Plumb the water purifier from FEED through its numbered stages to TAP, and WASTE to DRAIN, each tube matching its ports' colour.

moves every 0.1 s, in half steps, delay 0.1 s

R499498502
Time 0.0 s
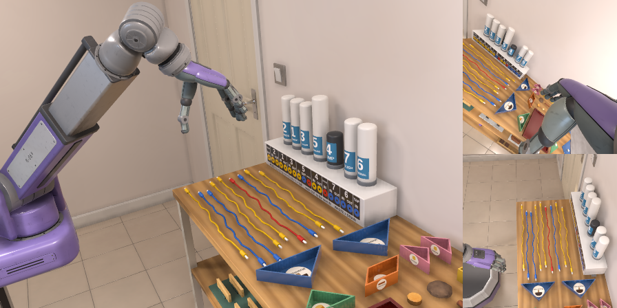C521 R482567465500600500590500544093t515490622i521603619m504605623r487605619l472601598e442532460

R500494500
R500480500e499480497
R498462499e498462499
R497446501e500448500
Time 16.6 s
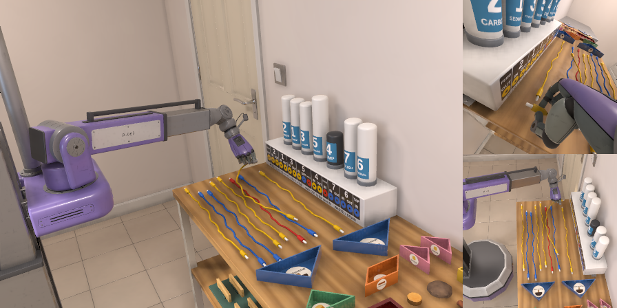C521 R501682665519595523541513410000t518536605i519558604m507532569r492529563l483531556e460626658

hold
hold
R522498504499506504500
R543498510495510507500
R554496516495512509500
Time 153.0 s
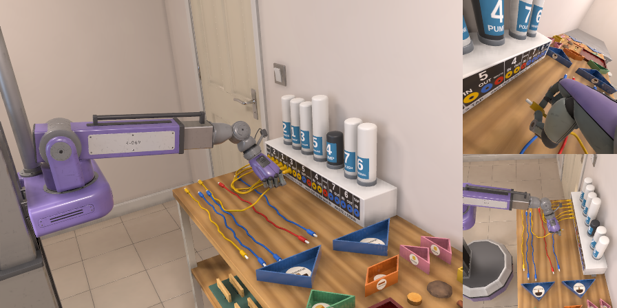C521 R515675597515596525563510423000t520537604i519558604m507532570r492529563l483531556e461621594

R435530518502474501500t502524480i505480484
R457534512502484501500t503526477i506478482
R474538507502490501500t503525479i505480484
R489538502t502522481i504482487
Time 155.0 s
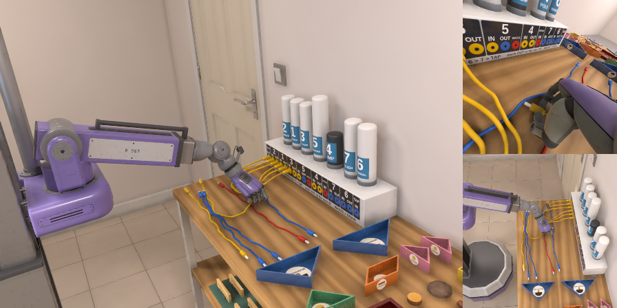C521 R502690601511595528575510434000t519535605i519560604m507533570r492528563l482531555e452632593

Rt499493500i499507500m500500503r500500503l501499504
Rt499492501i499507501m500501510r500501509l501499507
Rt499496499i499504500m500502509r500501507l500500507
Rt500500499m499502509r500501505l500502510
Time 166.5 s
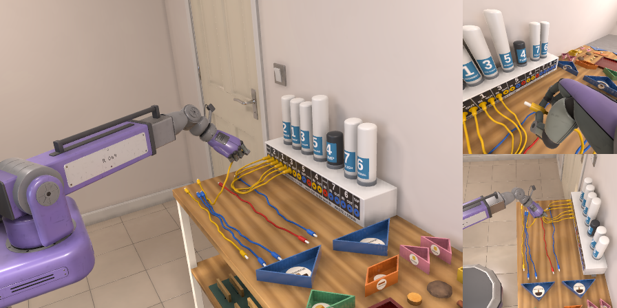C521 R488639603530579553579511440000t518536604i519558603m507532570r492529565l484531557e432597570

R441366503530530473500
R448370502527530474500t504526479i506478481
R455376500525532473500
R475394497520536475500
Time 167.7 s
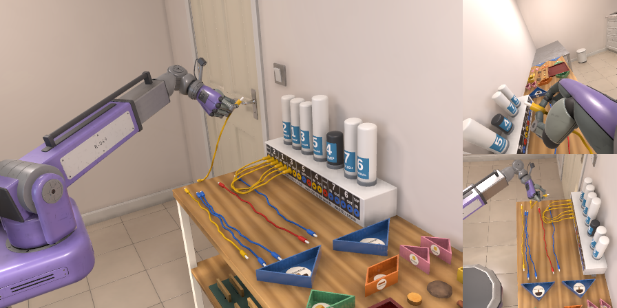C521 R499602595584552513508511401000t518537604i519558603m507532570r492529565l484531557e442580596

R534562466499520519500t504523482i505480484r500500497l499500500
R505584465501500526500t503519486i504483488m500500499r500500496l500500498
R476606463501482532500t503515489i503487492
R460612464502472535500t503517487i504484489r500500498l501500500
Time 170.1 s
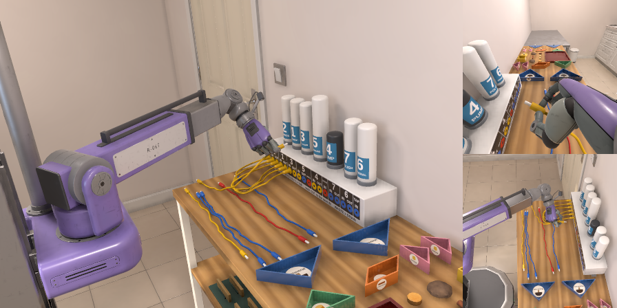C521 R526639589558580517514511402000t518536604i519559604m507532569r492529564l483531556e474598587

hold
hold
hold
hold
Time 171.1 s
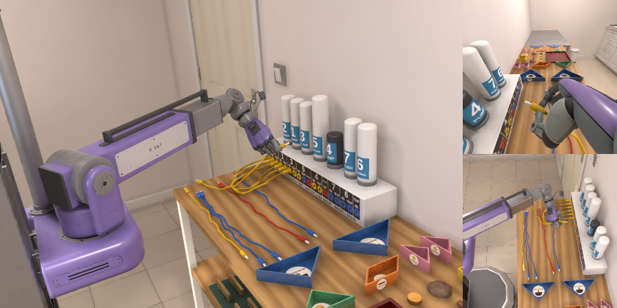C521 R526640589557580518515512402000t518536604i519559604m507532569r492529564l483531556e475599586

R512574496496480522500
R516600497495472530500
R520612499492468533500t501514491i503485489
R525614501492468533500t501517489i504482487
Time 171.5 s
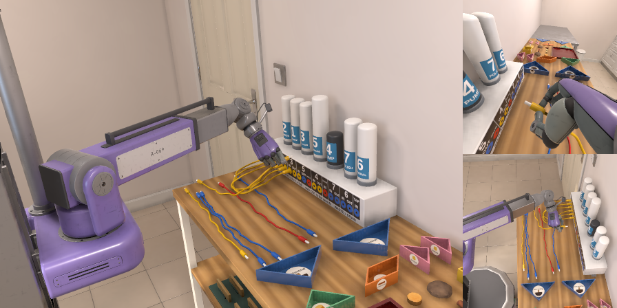C521 R528656589541588523527512404000t518536604i519559604m507532569r492529564l483531556e482610584

R528602504492474527500t502520486i504480484
R535582509495482519500t503522484i505479482
R540562513496488511500t504524482i506477480
R539544515t504525480i506477479
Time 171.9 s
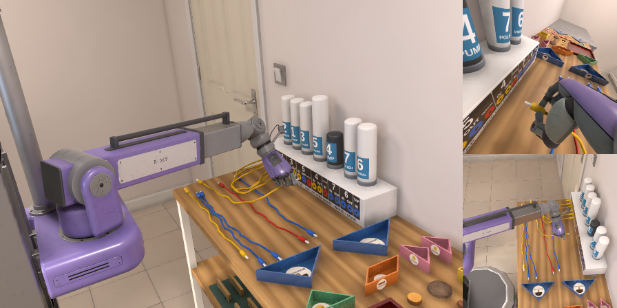C521 R533675591522595523540513409000t518536604i519558603m507532570r492529564l483531556e492622585

R536530513499498502500
R526518510
R518510504t503522484i505480484l501500500
R508504501t502518487i504483487m500500499r500499497l500500498
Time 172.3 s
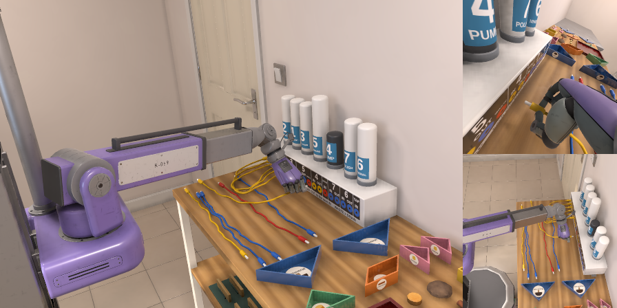C521 R539681593520595523541513410000t518537604i519558603m507532570r492529564l483531556e498626588

Rt501514491i503487491
Rt500511492i502488492r499500498l500500499
Rr499500500l501500501
hold
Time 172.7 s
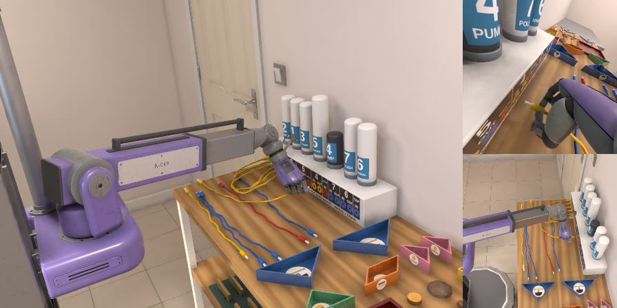C521 R540682594520595523541513410000t518537604i521559604m507532569r492528562l483531555e498627588

hold
hold
hold
Rt503512492m500501501r500501500l501500502
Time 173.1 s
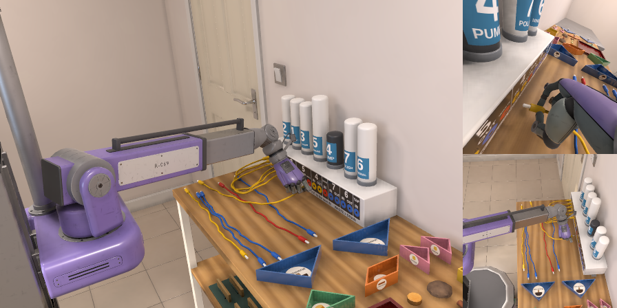C521 R540682594520595523541513410000t517537604i523558604m507532569r492528563l483531555e498627588

hold
hold
hold
hold
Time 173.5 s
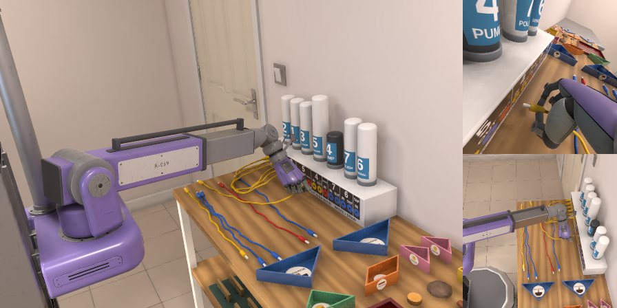C521 R540682594520595523541513410000t517537604i523558604m507533570r492529564l483531556e498627588

hold
R503500493498506506500
R504502489494514511500
R505500493492520514500
R502496501493522512500t504512492i498488492
R499494502495514509500
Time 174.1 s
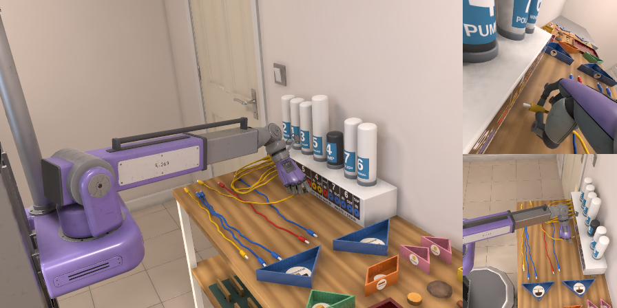C521 R541682593516597518532512406000t517537604i523558604m507533570r492529564l483531556e504626592

hold
hold
hold
R506500502503498499500
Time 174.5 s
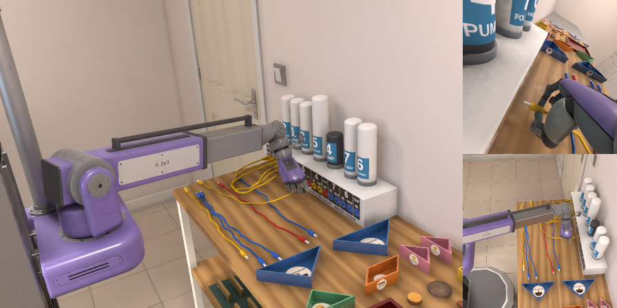C521 R540682593514598515527511404000t519536604i522558604m507533570r492529564l483531556e505626593

R512500509503496497500
R514500508501494496500
R515498506501494496500
R514498503
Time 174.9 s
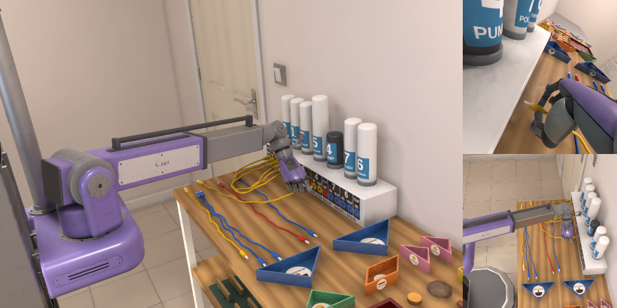C521 R542682595515598516530511405000t519536604i522558604m507533570r492529564l483531556e506627594

R512498502
R510498502
R508498501
R506496500
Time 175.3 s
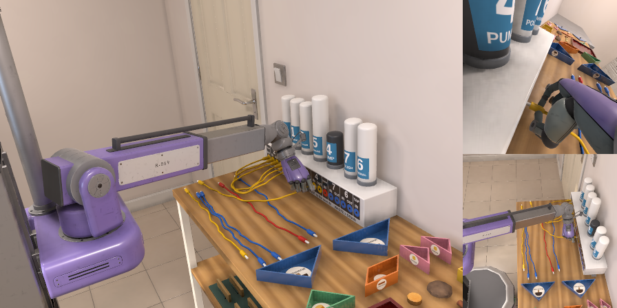C521 R545683596515597517531512406000t519536604i522558604m507533570r492529564l483531556e507627595

Rt503514491i500487492
Rt504517489i501484489
Rt504519486i502482487
Rt504522484i504481486
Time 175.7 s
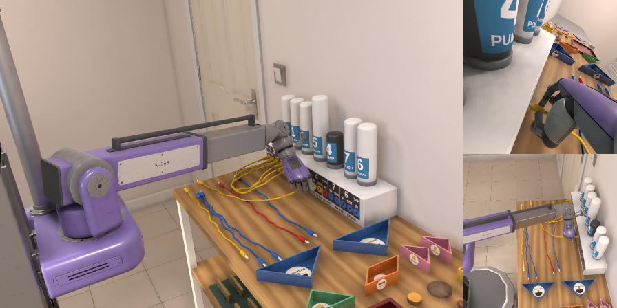C521 R545682596516597517531512406000t519536604i519558603m507533570r492529564l483531556e508627595

Rt505524482i505479484
R503498497t505526479i506478481
R507498498
R511498500i506478482
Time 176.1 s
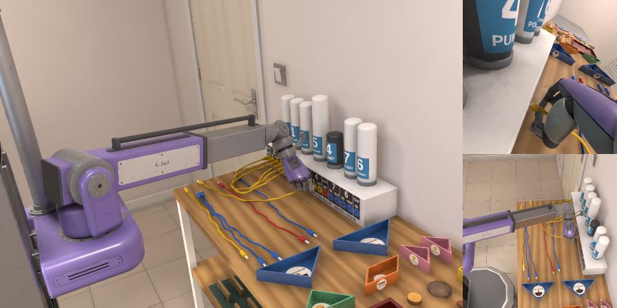C521 R545682596516597517531512406000t518536604i519558603m507533570r492529564l483531556e508627595

R513498500500504500500
Rt503515491i503488492
R506498500t501500500i500500499r500499500l500500499
Rt501499500i500501500r499500500l499500500
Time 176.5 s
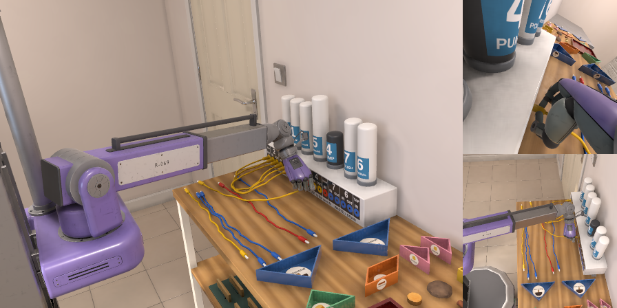C521 R546682596516597517530511405000t517536604i519558603m507533570r492529564l483531556e509627596

Rr500501500l500500501
Rt501498500i500499500r500501500l500500501
Ri500500499l501500500
Rt501494500i500504500m500500501l501500501
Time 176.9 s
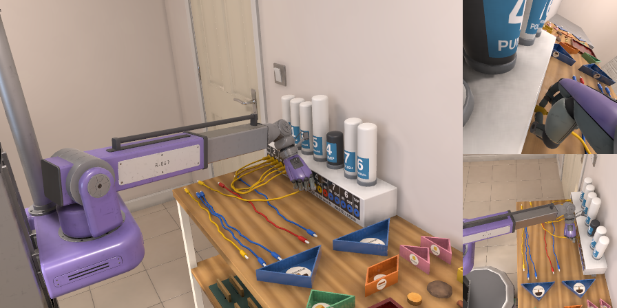C521 R547682597516597517530511405000t518534605i519560604m507533570r492529564l482531556e510627596

Ri499505501m500502505r500499505l500500506
Rt500496499m500501510r500499507l500499507
Rt499500499m499502509r499501510l500501507
R494498493501492503500m499502510r499502507l500501504
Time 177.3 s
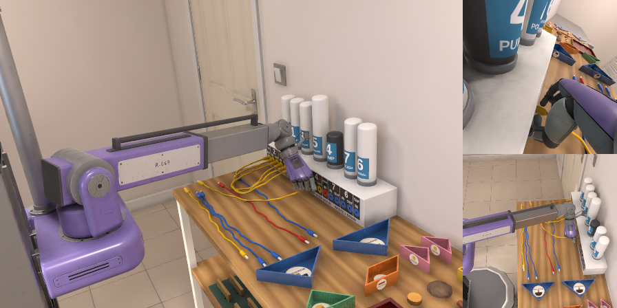C521 R547682597516597517530511405005t518529605i518565605m507534575r492528569l482530561e510627596

R483496489500478504500i500499500m499502507r499502505
R480496486500474504500t500503500i500497500m500502506r500502504l500501507
R485496490500484504500t500505500i501495499m500501504
R496498494501494503500i501495499
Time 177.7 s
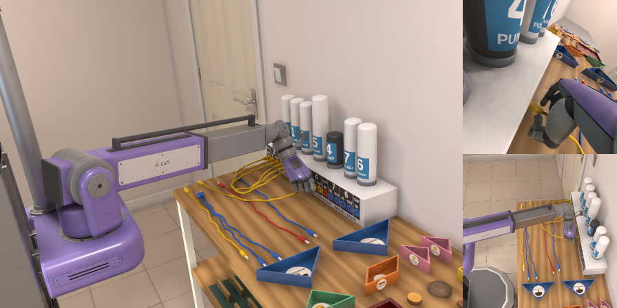C521 R544682595511598518541512410003t517531604i518564605m506536585r492531577l482532568e506626592

Ri501495499
Ri500495499
Rt500502500i500496499
Ri500495499
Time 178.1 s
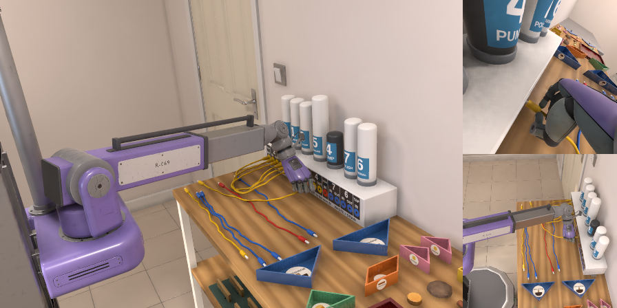C521 R544682595510598519542513410000t517535604i519558604m506536587r492532579l482532570e506626592

Rt501508495i502492495m500499498r500499497l500500499
Rt502516489i503485489m500498496r500499496l501499497
Rt502513491i503489491m500498496l502499496
R504498501500502500500t502515491i502487491m500498496r500499496l502499496
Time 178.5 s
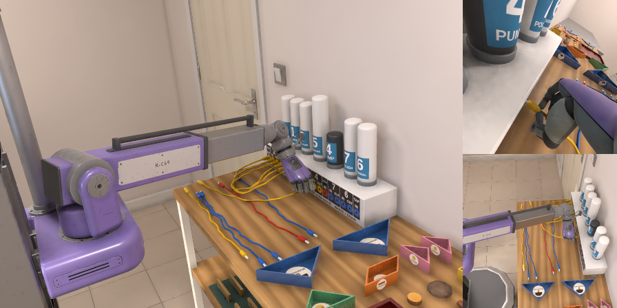C521 R544682595510598519542513410000t517536604i520555603m506535584r492531576l482531568e506626592

R509498504500504500500t503518488i503485489m500498496r500499496l502499496
R516498508500506500500t504520486i504483487m500498496r500499496l501499496
R519498512501510498500t505523483i505480484m500499496r500499496l501499496
R520500514501512498500t506525480i506478481m500499496r500499496
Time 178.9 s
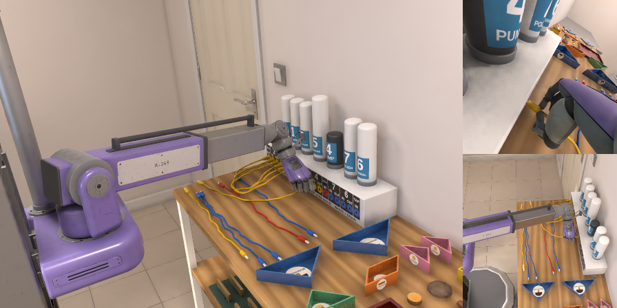C521 R544682595510598518539513409000t516537604i519555603m506533580r492530573l484530564e507626593

R520502516500512500500t507527477i506477478m500499496r500499496l500500498
R520504514500508500500m500499496r500499496l500500498
R517504513500504500500m500499496r500499496
Rr500499496l500501499
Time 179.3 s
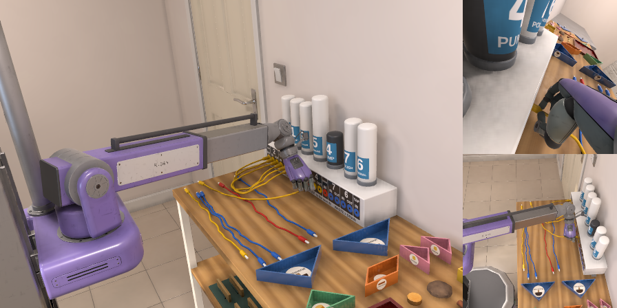C521 R546682596513598517532513406000t513539604i519556603m507532575r492529569l484530560e510626595

R514502514m500500497r500500496l500501499
hold
R515502512l500501499
R510502508500494500500t508523480i506477480m500501500r499500499l500501500
R504500501500490500500t507512490i503488491m500502505r499500503l500501504
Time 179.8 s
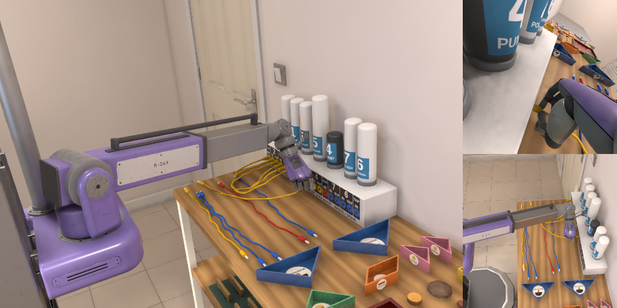C521 R546682596513598517531513406000t513540604i519556603m507531572r492528565l483531557e510626595

R499498497500488500500t505498498i500502500m500504513r499502510l500501512
R497498497t504491501i499508502r500502508l500500508
R491498495501494498500t503490502i498510503m500502506r500501505
R484496492502496494500t502491502i498509503m500501503r500501503l500501502
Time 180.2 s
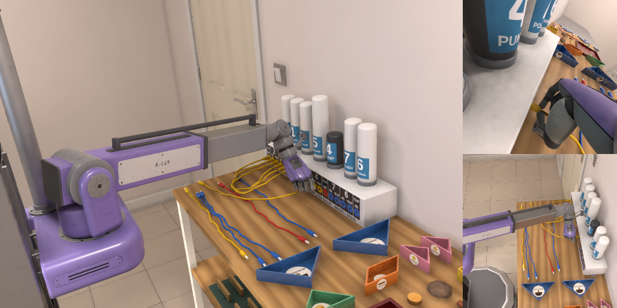C521 R546682596512598518536513408000t517535604i519561604m507535583r492530574l482531566e508626594

R475492486506494489500t501498499i500503501m500501503r500501503l500501502
R470488482508494486500t500501498l500501502
R474488484507496488500i500498499r500501502l500501504
R485492490503498493500
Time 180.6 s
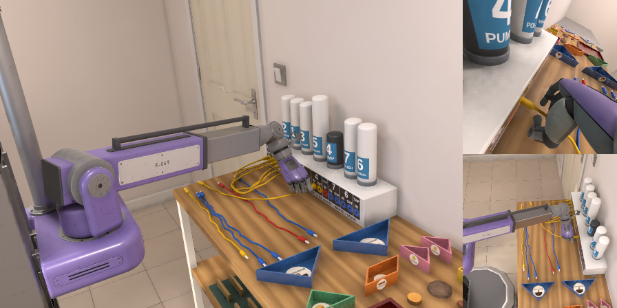C521 R542681595517596522540513409006t518530605i518566606m507536586r492531577l482532567e501626590

hold
hold
R495492496t500499500i500501500
R488484493
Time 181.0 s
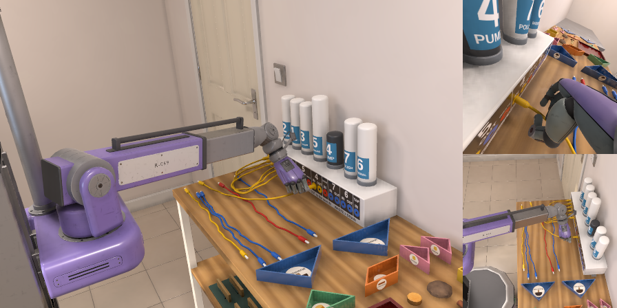C521 R540680594520595523542513410005t517531604i518565605m507536586r492532579l482532570e498625588

R472474494500494500500
R459470495500488500500
R443472504502476501500
R431478512502466501500
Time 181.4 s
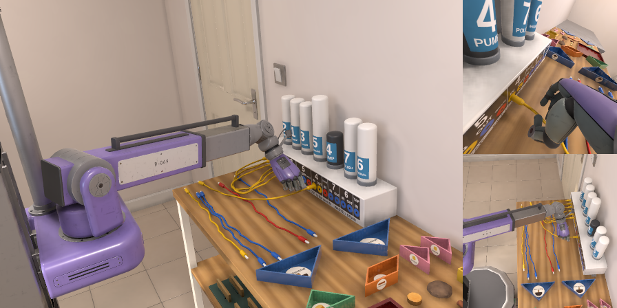C521 R535676593519595524546513412006t517530604i518566605m507536586r492532579l482532570e490621585

R419486527501452503500
R412492535501444503500
R410496539501440503500
R410498541504440501500
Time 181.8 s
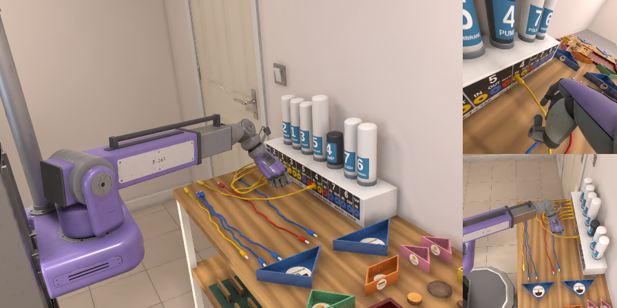C521 R519674599509595529571514431006t517530604i518566605m507536586r492532579l482532570e474619581

R410498541503440503500
R412500541503438503500
R412498541501438503500
R412498541501438503500
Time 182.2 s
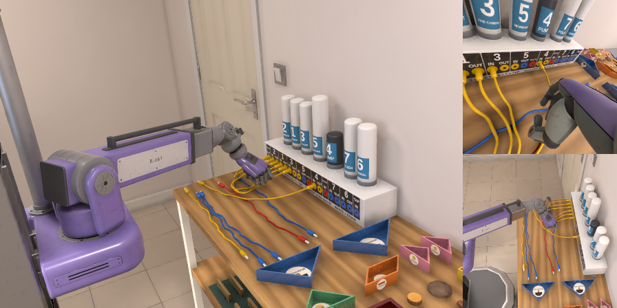C521 R501674607496595531592515465006t517530604i518566605m507536586r492532579l482532570e461619578

R411498543502440505500
R411498543502438505500
R411498543500438504500
R411498543501438503500
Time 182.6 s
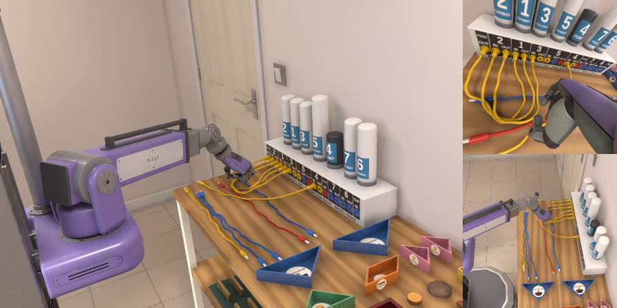C521 R484674616482595526598517504006t517530604i518566605m507536586r492532579l482532570e451618576

R413502544500440504500
R413506544500438504500
R413512544500438504500
R413518544500440504500
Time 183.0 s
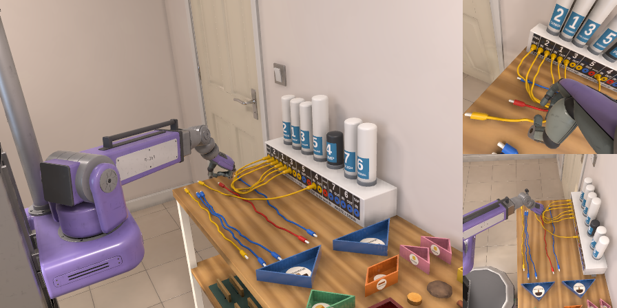C521 R466675624472595516589519542006t517530604i518566605m507536586r492532579l482532570e445619579

R421524541500446504500
R432524534499454504500
R450520524499466502500
R468512516501478503500
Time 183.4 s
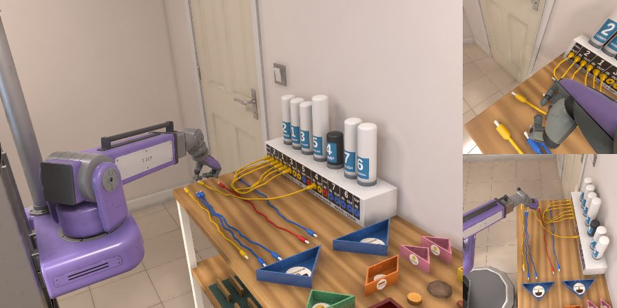C521 R453679630467594506572520567006t517530604i518566605m507536586r492532579l482532570e442622583

R485506507501488503500
hold
hold
hold
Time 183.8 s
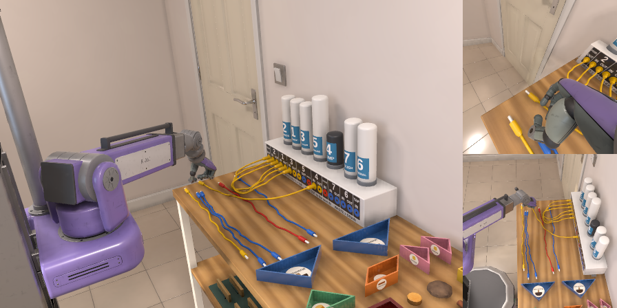C521 R448681633466594503564521574006t517530604i518566605m507536586r492532579l482532570e441623585

hold
hold
R503498499
hold
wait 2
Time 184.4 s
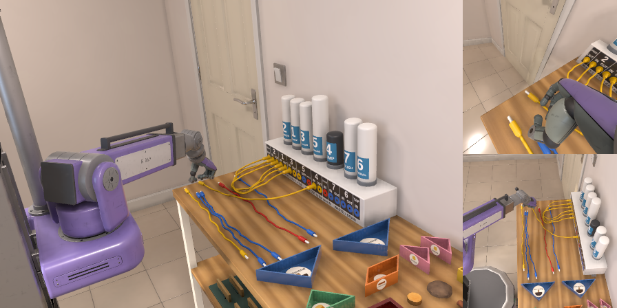C521 R449681633466594503564521574006t517530604i518566605m507536586r492532579l482532570e441623585

R502504505503504497500
R503508514507510492500
R507516526514518486500
R508520535518524481500
R508524535518526481500
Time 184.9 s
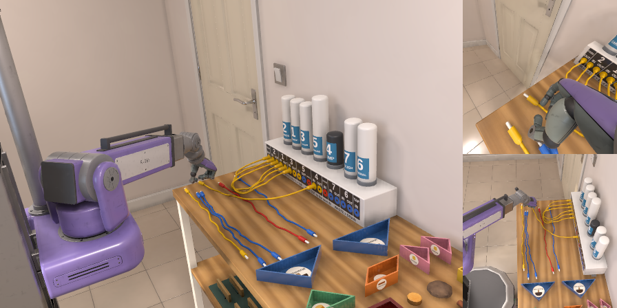C521 R450682635470595508569515571006t517530604i518566605m507536586r492532579l482532570e439625586

R506526530515522484500
R504526519511514489500
R501526509
R500520500
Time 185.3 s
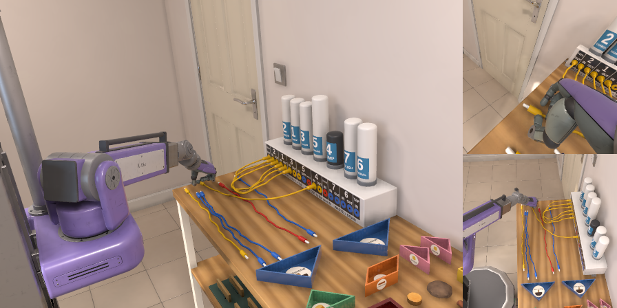C521 R451688642483596521579500561006t517530604i518566605m507536587r492532579l482532570e433634589

R501514498
hold
hold
Rt500501500i500499500
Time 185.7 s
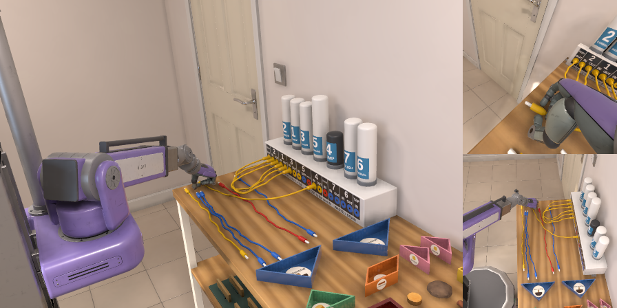C521 R451691642483596522579500561006t517530604i518566605m507536587r492532579l482532570e432635589

Rt500505500i500496500
hold
Ri500496500
R501500498i501495499
Rt500502500
